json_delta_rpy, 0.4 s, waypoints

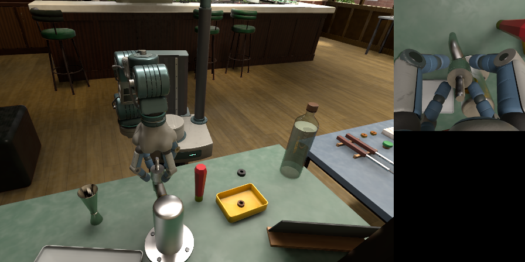R 488 -62 1102, 0 0 -100, 83 56 0, 49, tips 0 -34 157, 34 0 157, 0 34 158, -34 0 158. Base. Camera 987 -54 1556, -82 16 -55, 17 98 4

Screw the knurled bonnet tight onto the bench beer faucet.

{"arm": {"position": {"x": 0.4, "y": 1.0, "z": -0.3}, "rotation": {"roll": -0.1, "pitch": 0.0, "yaw": 52.2}, "grip": 0.31, "index": {"index_x": -0.3, "index_y": 0.0, "index_z": -0.1}, "middle": {"middle_x": 0.0, "middle_y": 0.8, "middle_z": 0.0}, "ring": {"ring_x": -0.4, "ring_y": 0.0, "ring_z": 0.1}}, "base": {"forward": 0.1, "left": 0.0, "turn_left": 0.0}}
